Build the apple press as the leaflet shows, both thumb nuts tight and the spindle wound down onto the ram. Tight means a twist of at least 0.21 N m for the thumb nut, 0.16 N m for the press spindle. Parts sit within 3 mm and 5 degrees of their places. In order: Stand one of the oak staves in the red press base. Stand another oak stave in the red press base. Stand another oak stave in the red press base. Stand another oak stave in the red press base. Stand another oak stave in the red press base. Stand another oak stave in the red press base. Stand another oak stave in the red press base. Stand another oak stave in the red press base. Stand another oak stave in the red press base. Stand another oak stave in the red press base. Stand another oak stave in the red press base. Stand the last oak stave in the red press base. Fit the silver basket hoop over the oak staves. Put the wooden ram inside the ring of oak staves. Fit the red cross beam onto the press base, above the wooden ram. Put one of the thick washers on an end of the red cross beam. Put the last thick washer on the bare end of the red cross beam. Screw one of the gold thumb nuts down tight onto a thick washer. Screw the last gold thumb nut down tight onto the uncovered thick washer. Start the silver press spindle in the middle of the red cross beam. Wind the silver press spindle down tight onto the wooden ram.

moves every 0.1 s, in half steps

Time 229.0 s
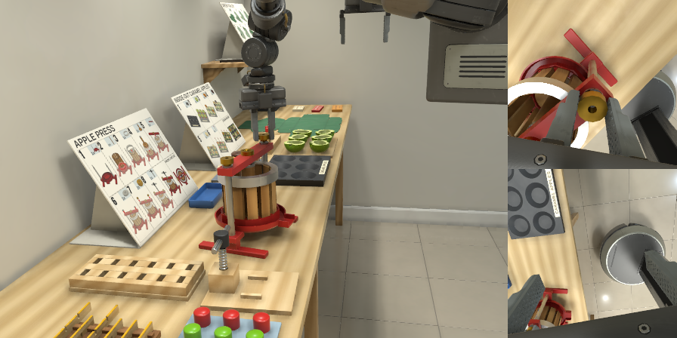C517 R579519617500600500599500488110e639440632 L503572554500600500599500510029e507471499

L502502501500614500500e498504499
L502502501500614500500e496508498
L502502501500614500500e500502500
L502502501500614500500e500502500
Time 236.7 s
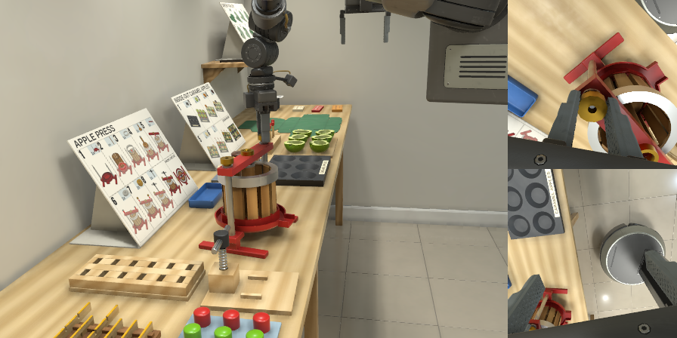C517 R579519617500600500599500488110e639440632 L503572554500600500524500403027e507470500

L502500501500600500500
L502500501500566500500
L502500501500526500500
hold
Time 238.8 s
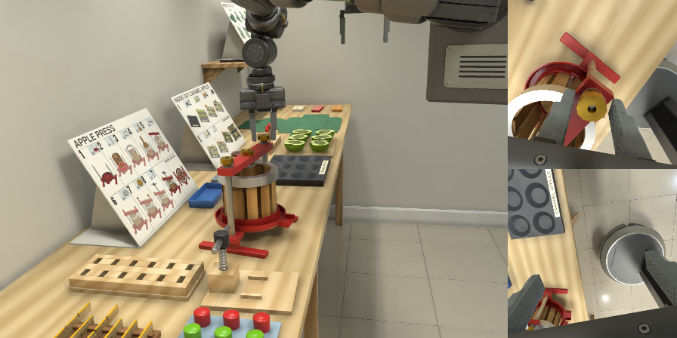C517 R579519617500600500599500488110e639440632 L503572554500600500599500515038e503481497

L500500500500386500500e500500500
L500500500500386500500
L501500498500384500500e500500500
L501500498500386500500e500500500
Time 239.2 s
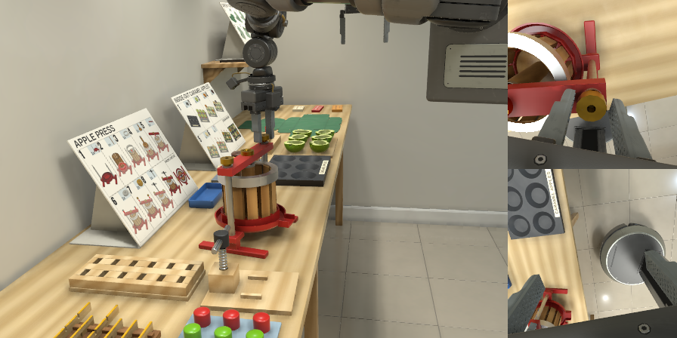C517 R579519617500600500599500488110e639440632 L503573554500600500557500582038e502482497

L500498500500384500500e500498500
L500500500500384500500e502494501
L500500500500386500500e502494501
L500500500500386500500e500500500
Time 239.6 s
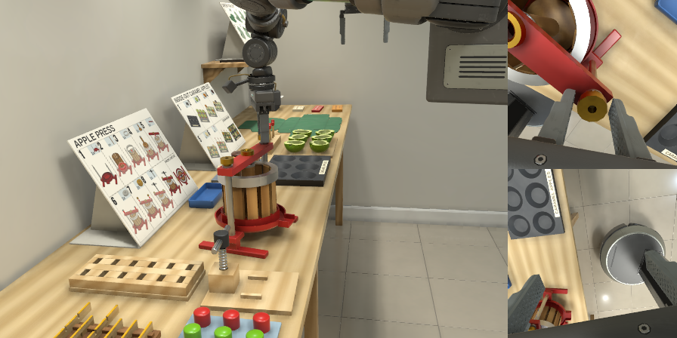C517 R579519617500600500599500488110e639440632 L503572554500600500478500598038e503481497

L500498500500386500500e500498500
L500500500500384500500e500500500
L501500498500384500500e500502500
L500500500500386500500e497504497
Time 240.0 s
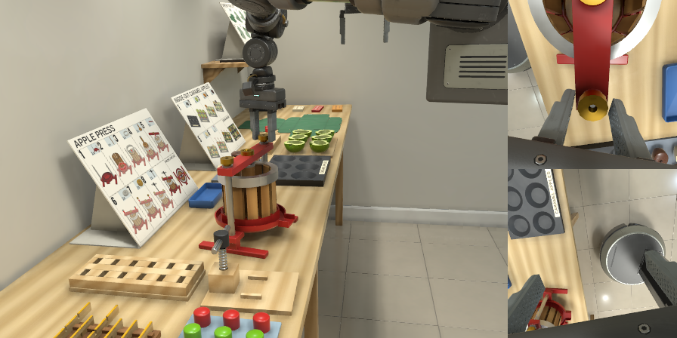C517 R579519617500600500599500488110e639440632 L503572554500600500413500550038e502481497

L500500500500386500500e500500500
L501500498500384500500e500500500
L501500498500384500500e500500500
L500500500500386500500e500500500
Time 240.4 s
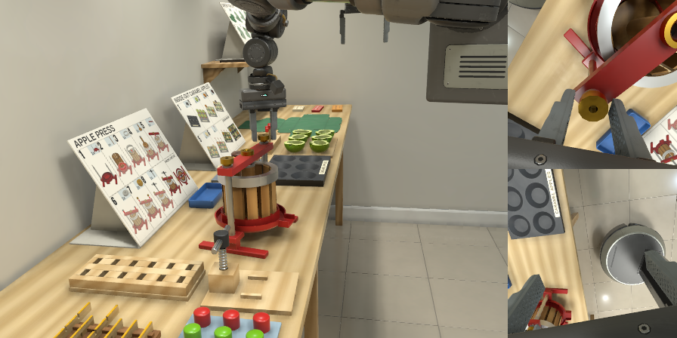C517 R579519617500600500599500488110e639440632 L503572554500600500402500480038e502482497

L500500500500394500500
L500500500500430500500
Le500500500
hold
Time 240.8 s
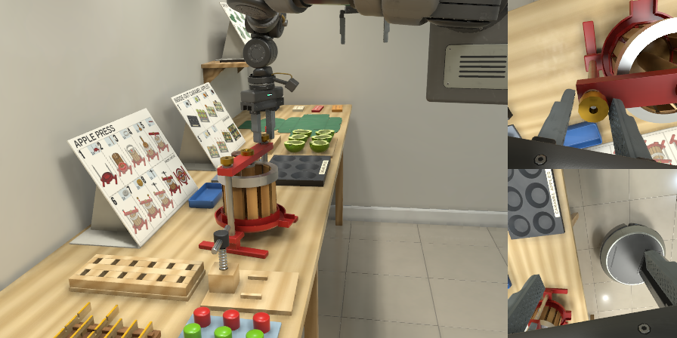C517 R579519617500600500599500488110e639440632 L503573554500600500432500427038e502483497

L501498498500500500462
hold
hold
hold
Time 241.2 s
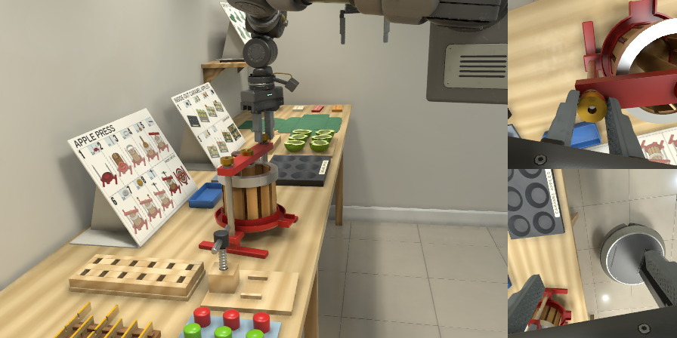C517 R579519617500600500599500488110e639440632 L503572554500600500432500427029e502482497

L499500502500508500500
L499500502500548500500
L499500502500590500500
L499500502500612500500
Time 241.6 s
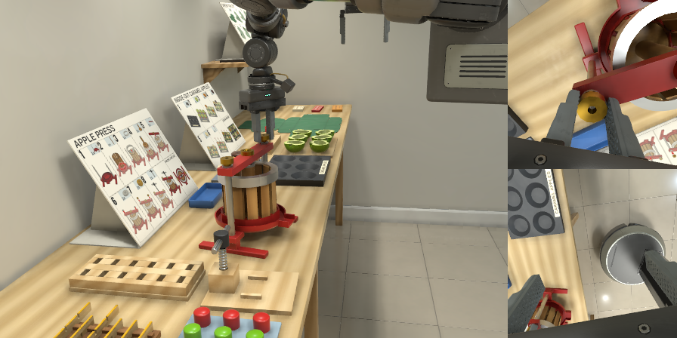C517 R579518617500600500599500488110e639440632 L503572554500600500412500452029e503481497

L501500503500614500500e510470507
L501500503500614500500
L501500503500616500500
L502500501500618500500e514468508
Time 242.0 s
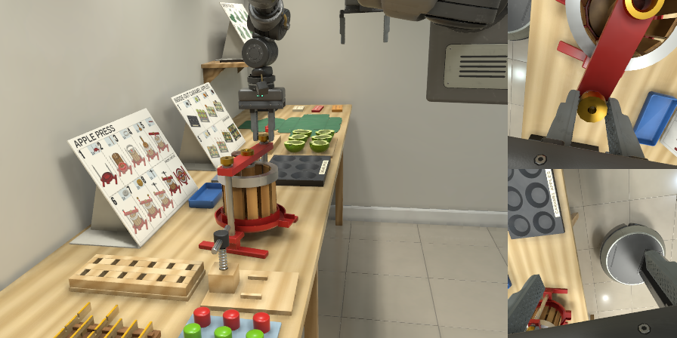C517 R579518617500600500599500488110e639440632 L503572554500600500405500531029e505475498

L502500501500616500500e512476507
L502500501500618500500
L502500501500618500500e503498503
L502500501500616500500e500500500
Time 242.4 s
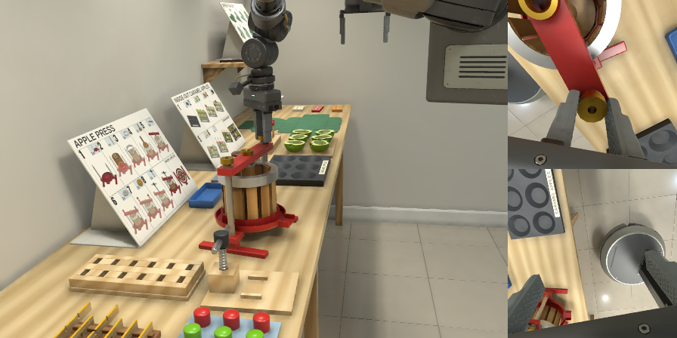C517 R579519617500600500599500488110e639440632 L503573554500600500460500591029e507471499

L504500502500616500500e500500500
L504500502500616500500e500500500
L504500502500616500500e498504499
L503500499500616500500e498504499
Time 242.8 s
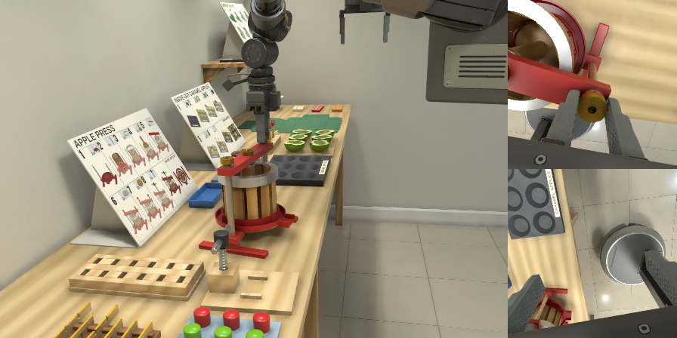C517 R579519617500600500599500488110e639440632 L503573554500600500540500592029e507471499

L503500499498616499500e500502500
L503500499498616499500e500500500
L503500499500616500500e501500503
L503500499500616500500e502496501
